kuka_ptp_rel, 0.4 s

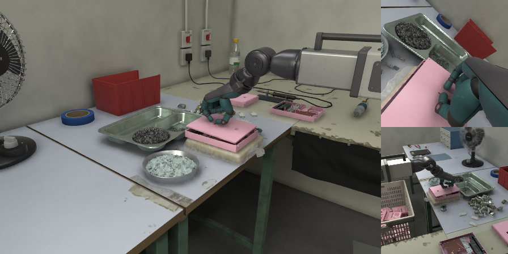R joints 41 89 95 -2 -49 3, 584 -449 782, 4 -4 -100, 73 -68 6, 0, tips 18 36 105, 19 58 104, 7 33 70, -7 29 64, -17 30 58. Torso joints 481. Camera 747 348 1097, -11 -92 -37, -99 11 1

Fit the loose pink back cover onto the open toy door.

PTP_REL {A1 -0.35, A2 -0.53, A3 -3.2, A4 -0.32, A5 0.51, A6 0.49}
